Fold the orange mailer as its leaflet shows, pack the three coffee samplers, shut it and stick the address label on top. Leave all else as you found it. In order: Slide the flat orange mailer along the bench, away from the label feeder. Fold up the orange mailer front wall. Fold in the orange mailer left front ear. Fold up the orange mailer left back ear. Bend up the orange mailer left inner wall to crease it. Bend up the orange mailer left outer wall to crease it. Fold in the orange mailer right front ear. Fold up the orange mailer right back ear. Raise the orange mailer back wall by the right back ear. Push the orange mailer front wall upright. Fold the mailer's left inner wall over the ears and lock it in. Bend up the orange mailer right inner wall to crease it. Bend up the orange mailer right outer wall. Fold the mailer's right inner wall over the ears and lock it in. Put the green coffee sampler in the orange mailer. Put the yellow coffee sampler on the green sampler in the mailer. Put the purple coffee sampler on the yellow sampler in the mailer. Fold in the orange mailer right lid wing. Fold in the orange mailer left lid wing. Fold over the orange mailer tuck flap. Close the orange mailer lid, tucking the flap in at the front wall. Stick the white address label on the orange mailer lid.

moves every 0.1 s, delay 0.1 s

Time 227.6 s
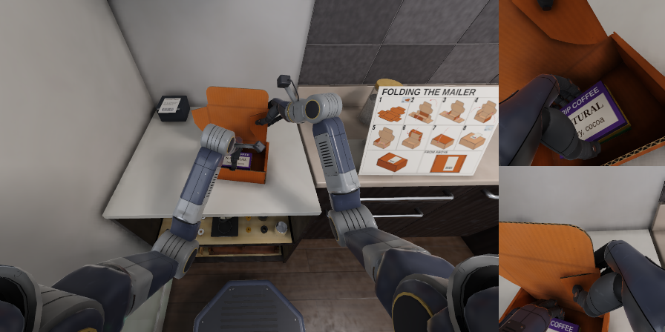C551 R508601379429570508512502599003t516538620i520555623m504556623r488556620l473560610e565617294 L489633362500600501487501401070t515496624i521411625m504410625r487410621l473413609e454627280

Rt501513496i502483494m501492498r500499500l500493500
Rt502516495i501483494m500492498r500498499l500495500
Rt501518494i500483493m500492497l500496500
Rt501520493i497484493m500491496
Rt501522492i495484493m501492497r500499500 Lt500487500i501506501
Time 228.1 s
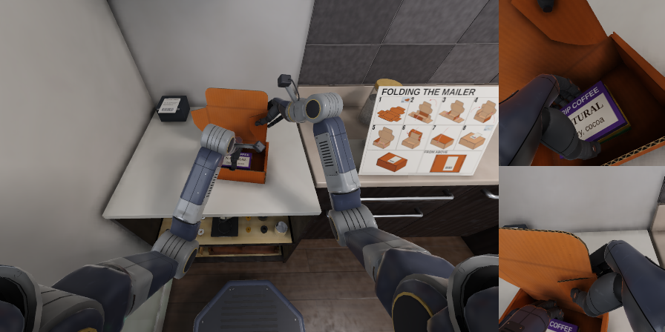C551 R508601379429570508513502599002t516533623i524550624m504551624r488554620l473550610e565617294 L489633362500600501487501401070t515495624i521411625m504410625r487410621l473413609e454627280

R499501497t501510497i500492497m501496498 L500504498t500494500i500503500m500501500r500501500
R500501494t501499500i504500500m500500499r500501500l500501500 L500501498t500501500i499500500m500499500r500499500l500499500
R501499493t501498500i502502499m500502499r500503500l500503500 L500498498t500502500i499498500m500498500r500498500
R504496494t500497500i502503500m500503500r500504500l499505500 L500495498t500503500i500497500m500497500r500497500l501500500
R508492494t500497500i502504500m500504500r500505500l500505500 L500495499t500504500i500496500m500496500r500496500l500496499
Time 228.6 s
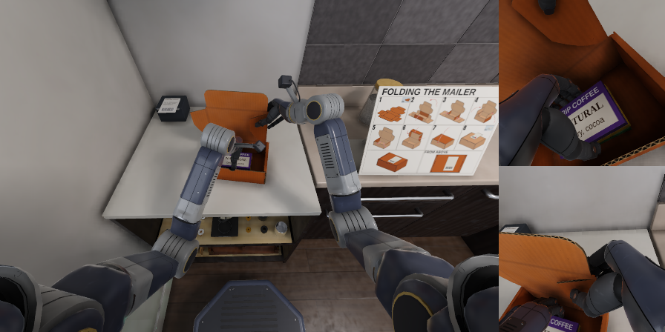C551 R509601377429570508513502599006t516531623i524551625m504553625r488555620l473550610e565618293 L489633362500600500487500401073t515497624i520409625m503409625r487409621l473412609e455627280

R511489494t500491500i502515500m500513500r500510501l500515500 Lt500507500i500494500m500494500r500493500l499491496
R515488494t500482500i501522499m500525499r500519501l500522500 Lt500505500i500495500m500496500r500495500l499491497
R518488494t500471499i496533498m500525500r500524501l501525501 L499499499i501498500
R522488494t500475499i497522500m500518500r500518501l500520500 L499487500l500499500
R525488493t500491500i496510501m500509501r500511500l501511499 L498471500l500499500
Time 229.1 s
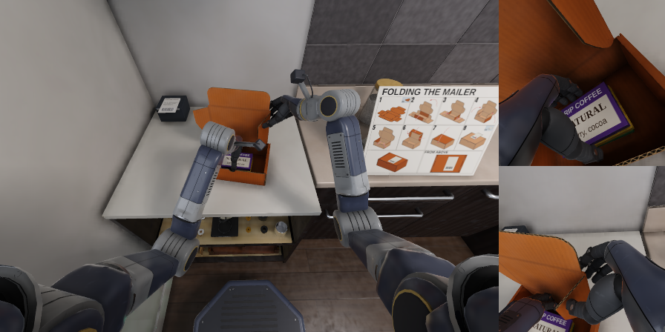C551 R516596374429570508513501599051t515511624i525577625m504577625r488575621l472575610e568617293 L489632362500600500487500401087t515504624i521402625m503403625r487402621l472402606e455626281

R523493483501495497500t501504501i498500501r500505500l500507498 L499463500
R519499470501489492500t500509501e516501493 L498461500
R509503462502486489500m500501500 L484465494499500496500
R498505459502486488500l500501500 L465472487499500489500m501500500
R487506459501486487500 L453477484498500486500
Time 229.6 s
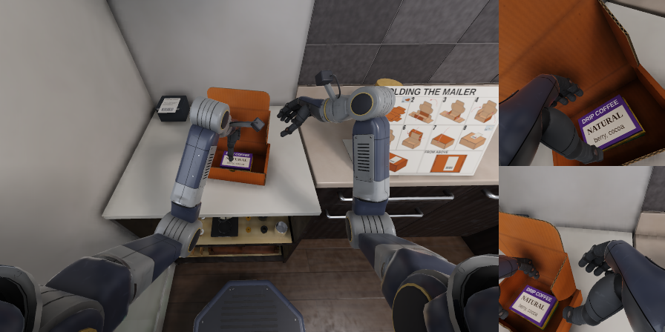C551 R527593362435576501500499600065t515506624i521587625m504586625r488587622l473588609e574617290 L485613361502600500487500401086t515504624i521403625m503403625r487402621l473403606e456619290

R481506460501485487500 L449481484498500485500
R482505467501487490500 L457485488498501487500
R487503476501491493500 L469490491498501491500
R493502486500495496500 L483494495499500496500
hold
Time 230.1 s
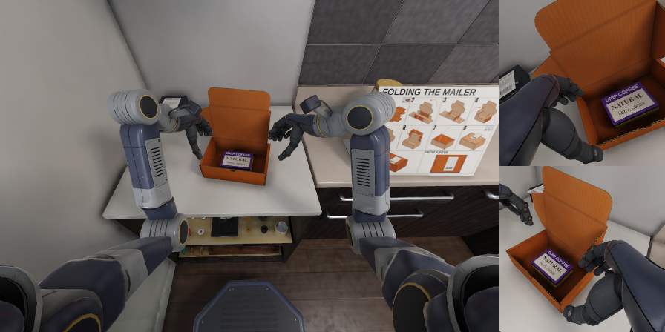C551 R520597343453588490476498597065t515507624i521587625m504586625r488587622l473589609e575618289 L464604354526596497487500401086t515504624i521403625m504403625r487402621l473403606e448620290

R499500499500499500500
L500500499500500500500
Lt500497500i500503500m500502500r500503500l500502501
R494501498501498499500 L494497506500500497500t500489500i500512500m500511500r500511500l500509503
R487505497502494497500 L487494515499500493500t500487500i500514500m500513500r500513500l500511503
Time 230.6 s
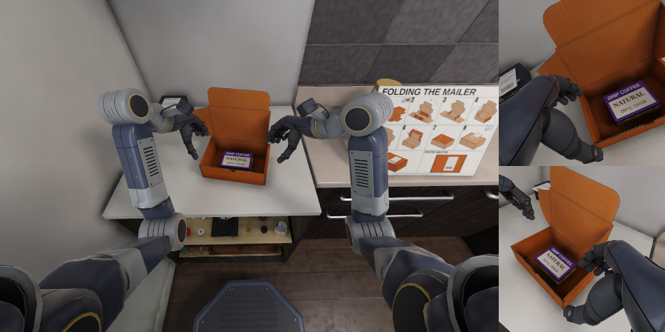C551 R519597342454588489474498597065t515507624i521587625m504586625r488587622l473589609e574618289 L462603354527596497487500401085t515504624i521404625m504403625r487403621l473403606e447620290

R478509497504491494500 L478491525498500489500t500487500i500513500m500512500r500513500l500510502
R471511498505488493500 L470488534498501485500t500488500m500512500r500511500l500506500
R467512501506486492500 L467487538498501483500t500496500i500506500m500505500r500505500l500504500
R468513506506486492500e493493510 L467487539499501483500t500497500i500504500m500505500r500504500l500504500
R471512513506486493500e494490513 L476491542499501484500t500497500i500503500l500504500
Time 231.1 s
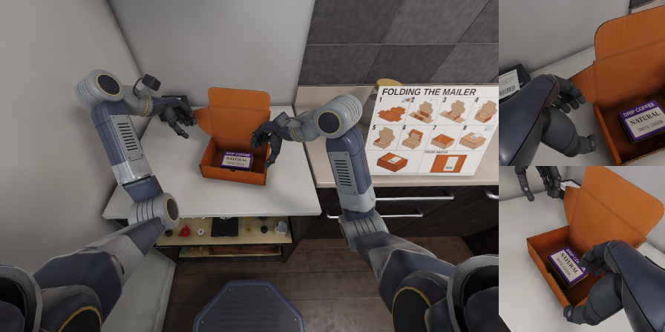C551 R507602342467594488456495590065t515507624i521587625m504586625r488587622l473589609e571617292 L451598369548587492485499401050t515486624i521421625m504422625r487421621l473417609e441610299

R474511519506486493500 L488497546498500484500t500494500i500502500
R477511521506487493500 L500503547498500486500t500500501i500501500l499500500
R479511520506487493500 L508507546500500490500t500495500i500503500m500502500l499500500
R482514519506487493500 L512507539500499495500t500501500i500500501m499500500
R485520519506487493500 L510505528i500499500
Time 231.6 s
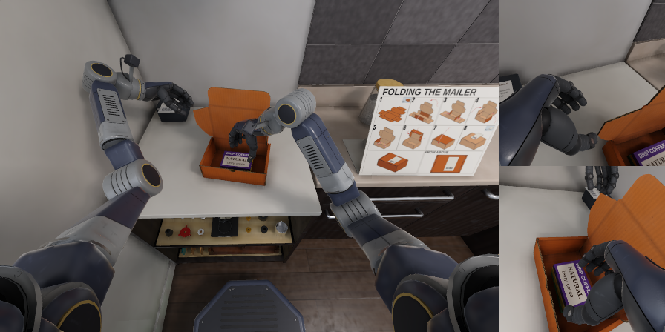C551 R493610352484598492433495574065t515507624i521587625m504586625r488587622l473589609e566611299 L446597394570570488483500402044t515483625i521424625m504424625r487423621l472421609e434591309

R490525516507486493500 L511506515t500502500i500499500m500499500
R495529513507486493500 L516511500
R499527509505490494500 L521516491
R501521504 L523516488
R501515500501499500500 L517511490
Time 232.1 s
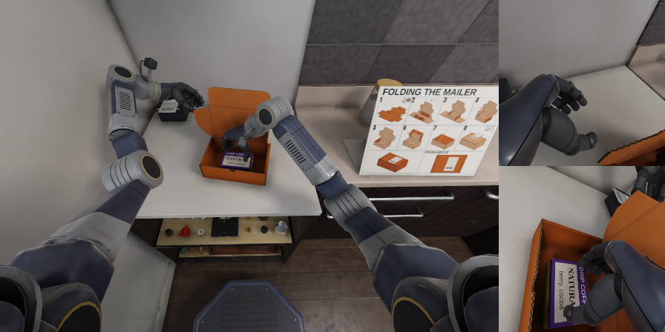C551 R489624361498600500417499555065t515507624i521587625m504586625r488587622l473589609e563609302 L454602400571570489484500401044t515483625i521424625m504424625r487423621l472421609e437589311

R501511498 L508505494
R500508499
R500509499 L500499499
R501511499
R501513499t500502501
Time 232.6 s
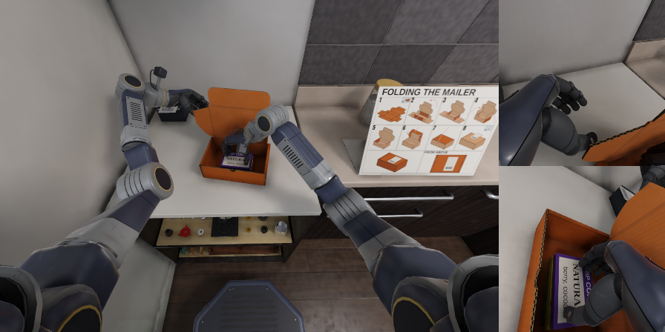C551 R489628362499600501416498554066t515506624i521587625m504586625r488587622l473589609e563611301 L458605398571570489484500401044t515483625i521424625m504424625r487423621l472421609e441595309

R501514499t500503501
hold
R502514498t500504501
Rt500505501
hold
Rt500506501m500501501
Rm500502501
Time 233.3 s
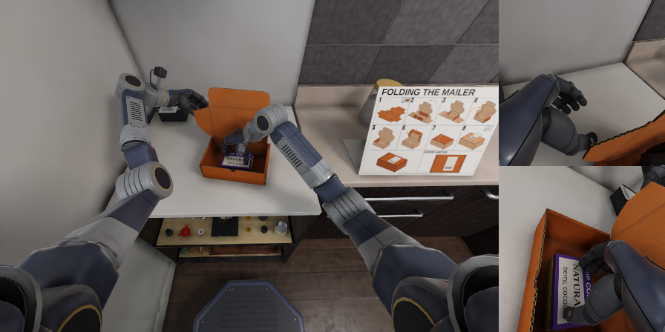C551 R489628362500600501416499555066t515505624i521587625m504586625r488587622l473589609e562610301 L458605399571570489484500401044t515483625i521424625m504424625r487423621l472421609e440595310

L502500501
Rt500505500i500498500m500499500 L502500502
Rt500509500i500495500m500498500
Rt501514500i499493500m500496500
Rt501514500m500497500
Rt500509500i500498500m500498500 L499501498
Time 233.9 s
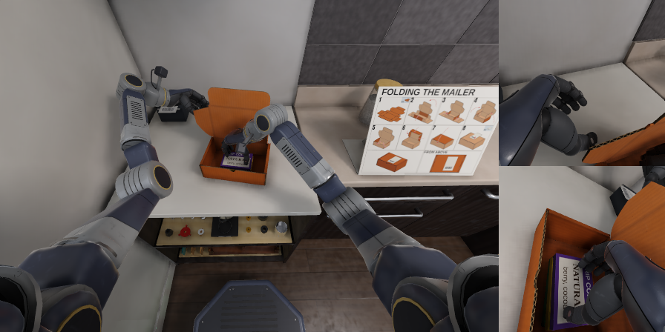C551 R489628362500600501416499555064t515506624i521584625m504586625r488587622l473589609e562610301 L459605399571570489484500401044t515483625i521424625m504424625r487423621l472421609e440594310

R501515499t500507500i500501500m500501500 L495503488
Rt500506500 L491504477
Rt500505500i500502500 L494503474
Rt500504500 L499502477
Ri500503500 L506500479
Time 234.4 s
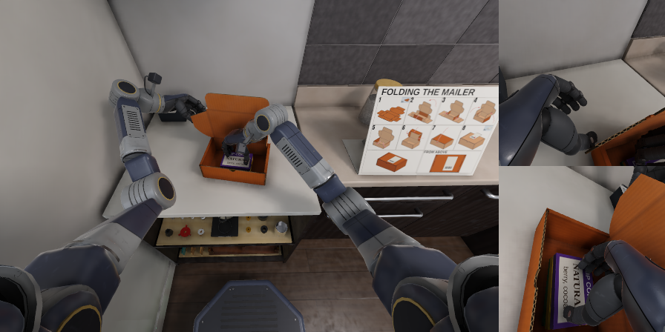C551 R489628362499600501416499555062t515506624i521582625m504584625r488587622l473589609e562610301 L456606391571570490485501401043t515481624i521424625m504424625r487423621l472421609e441602306

Rt500504501 L511498480
Rt500503501m500502501 L515495484t502504500
L518493488t503506500
L521492492t504507500
L522492496t505506501
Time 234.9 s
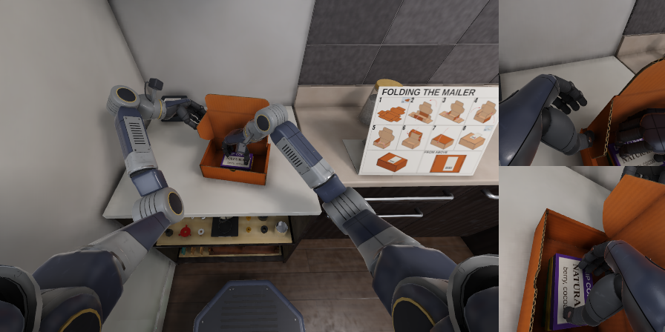C551 R489628362499600501416499555063t515505624i521583625m504584625r488587622l473589609e562610301 L461605382571570489485501401041t512480624i521424625m504424625r487423621l472421609e446610301

L522493500500500499500t505505501
L519494503t505503501
L512497503500500500500t504500500
Lt503499500
Lt503498500
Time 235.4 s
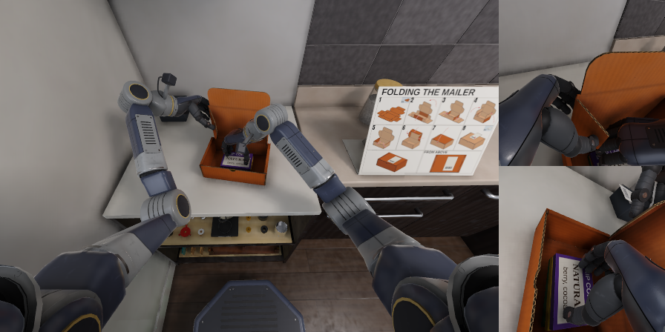C551 R489628362499600501416499555064t515505624i521584625m504584625r488587622l473589609e562610302 L471601381571570489484501401048t516487625i521424625m504424625r487423621l472421609e450610301

Lt502497500
L502500500t501500500i500504500m500504500r500504500l500504500
L507499496t499500500i500505500l500505500
L512498493i500505500m500504500r500505500l500505500
L510499496i500505500m500504500r500504500l500505500
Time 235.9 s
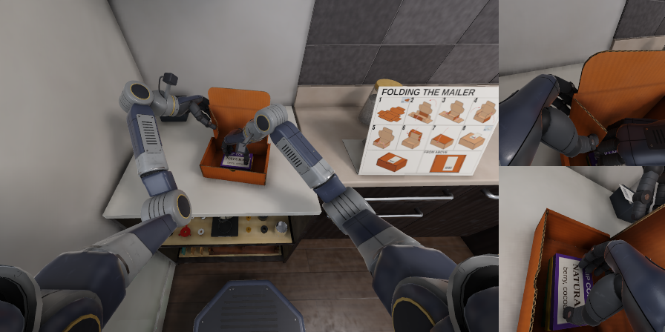C551 R489628362499600501416499555064t515505624i521584625m504584625r488587622l473589609e562610301 L472601381571569489484501401044t515486624i521427625m504426625r487426621l472424609e451610300

L504500501i500505500m500504500r500504500l500505500
L502500503i500499500m500504500r500504500l500505500
L501500503i500498500m500504500r500504500l500505500
L501500503m500504500r500504500l500505500
L501500504m500505500r500504500l500505500
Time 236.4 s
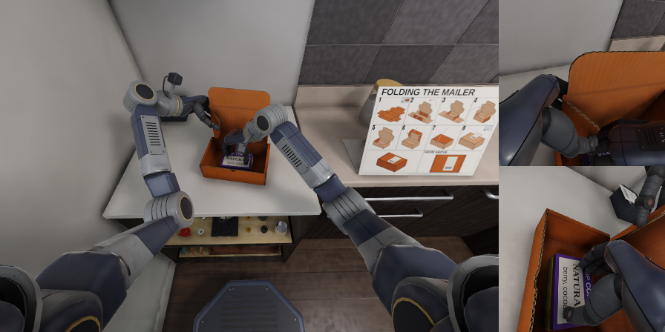C551 R489628362499600501416499555064t515505624i521585625m504584625r488587622l473589609e562610302 L475601380571570489484501401041t514487624i521430626m504432625r487432621l472432609e452611300

L501501504t501490499i500504499m500500499l500501500
L501501503t502476496i499511498m500502499
L501500503t503464491i499517495m500505497
L501500504t503468490i499515495m500508497r501504499
L501500504t502480494i500517495m500510498l500501500
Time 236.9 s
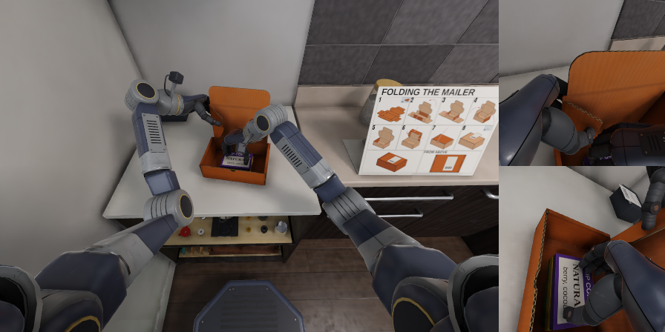C551 R489628362499600501416499555064t515505624i521585625m504584625r488587622l473589609e562610302 L475601382571570489484501401018t515469622i520437624m504436624r487436621l472435609e452610301

Lt499500501i500511497m500505500r500502500l500506500
L500499501i500511497m500505500l500507500
Lt500494498i499511496r500501500
Lt501489496m500503499r500502500
Lt501485495i500513496m500506499l500503500
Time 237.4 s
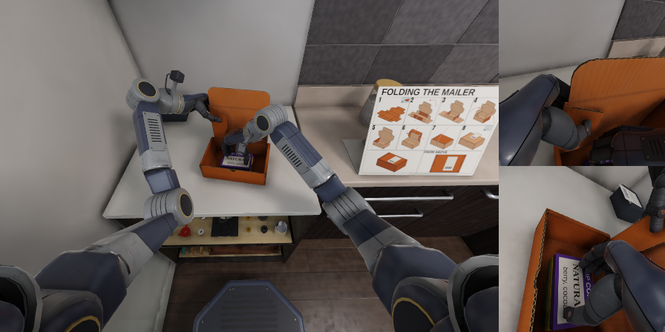C551 R489628362499600501416499555064t515505624i521585625m504584625r488587622l473589609e562610302 L475601383571570489484501401004t515463621i520445623m504444623r488439621l472441609e452609301

Lm500506498l500504500
Lm501507498r500502500
R502512498 L501501499t500492498i499506498m500503499r500501500l500501500
R502509498 L500500495t500499500i499499500m500499500r500499500l500497500
R502507499 L500496494t500501499i499498499m500498499r500497500l500495500
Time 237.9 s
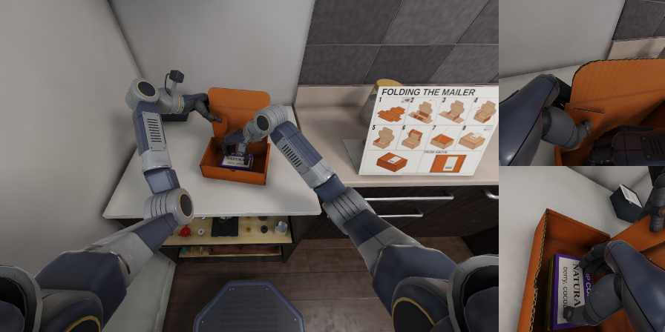C551 R489628362500600501416499555064t515505624i521585625m504584625r488587622l473589609e562610301 L475600382571570490484501401004t516463622i521445624m504445624r488441621l472445609e452609301

L500491495t500502499i499497499m500497499r500496500l500495500
R501507498 L500484496t500503499i500496499m500496499r500495500l500495500
R501507498 L500481496t500506501i500492501m500491501r500493500l500492500
R502498495 L500479498t501509502i500491501m500490501r500494500l500491500
R503483489e506496502 L500476499t501510503i500491502m500491501r500496501l500491500
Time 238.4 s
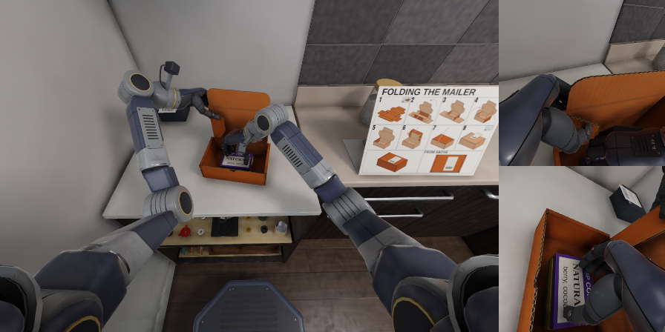C551 R489628361499600501416499554063t515507624i521585625m504585625r488587622l473589609e562611301 L475594380571570489484501401020t514470622i521436624m504435624r488434621l472435609e452608302

R504468485 L500475499t501509502i500494501m500497500r500498501
R504461483t500499500i500501501 L501474498t500501501i500499500
R512470481501498503500 L501479498502498503500m500501500
R527487479503495508500i500501500 L502488499505495510500
R538499478505492512500 L504493499506494514500
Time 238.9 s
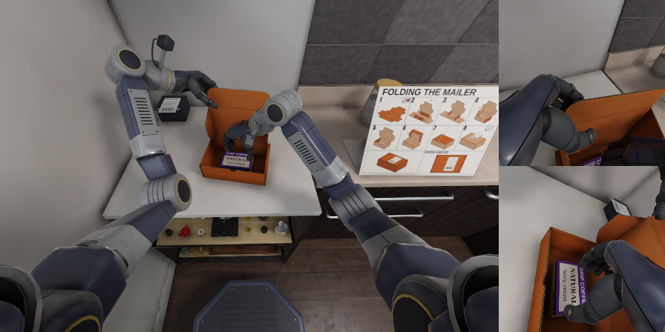C551 R494613353495600503415494552063t515508625i521586626m504586626r488587622l473589609e566608302 L475582380568573493487502401032t515477625i521430625m504430625r488431622l472428609e452601306

R540502478506492513500 L505493499507493515500
R539503478505492513500 L503494499508493515500
R539503478505491513500 L502495499507493514500
R538504486505491512500 L503495499507493514500
R538508497505492512500 L504495499508493515500
